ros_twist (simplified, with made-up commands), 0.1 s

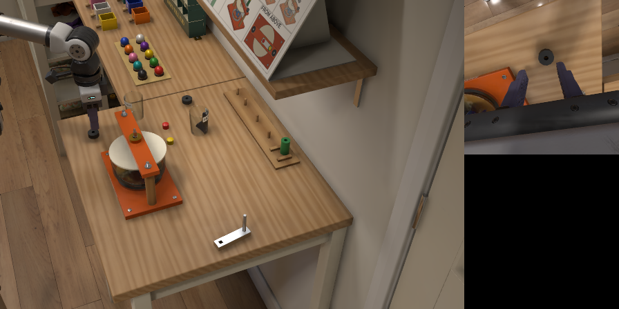R 501 195 70, -3 0 -100, 9 100 0, 46. Base. Camera 344 -1037 1028, 30 68 -67, 92 -40 2

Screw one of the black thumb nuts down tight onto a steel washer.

twist: {linear: {x: -0.014, y: 0.035, z: -0.049}, angular: {x: 0.00, y: -0.02, z: 0.41}}
gripper: {position: 0.046}
cmd_vel: {linear: {x: 0.000, y: 0.000}, angular: {z: 0.00}}
